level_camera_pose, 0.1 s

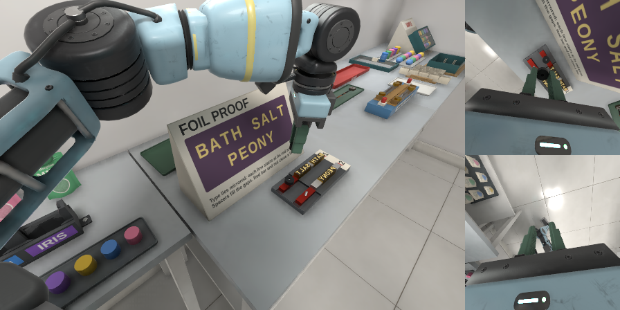R 437 258 -14, -1 100 1, 63 1 -77, 26. L 136 276 364, -1 100 0, 9 0 100, 22. Base. Head 21 40. Camera 1242, 0 65 76, 100 0 0
R609564247499600501563501423026 L534569341499600500509500600022 B500500500 E500500

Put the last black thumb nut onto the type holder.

L540581337499600500509500600000
